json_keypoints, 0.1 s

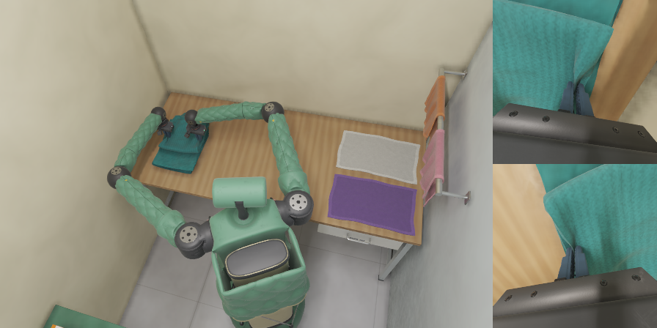R 869 110 890, 0 0 -100, 54 84 0, 4. L 970 295 883, 0 0 -100, 54 84 0, 7. Base. Camera -567 40 2698, 54 -7 -84, -28 -96 -10
{"right": {"points": [869.2, 109.3, 1009.6, 862.8, 99.4, 889.5, 875.9, 119.6, 889.6]}, "left": {"points": [970.4, 295.8, 1003.1, 977.5, 306.8, 883.1, 963.0, 284.1, 883.1]}, "base": [0.0, 0.0, 0.000]}

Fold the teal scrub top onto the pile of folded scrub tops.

{"right": {"points": [867.6, 110.6, 1013.7, 861.9, 102.0, 893.6, 873.3, 119.7, 893.7]}, "left": {"points": [969.3, 298.2, 1007.9, 976.6, 309.5, 887.8, 961.9, 286.3, 887.9]}, "base": [-0.1, 0.0, 0.000]}
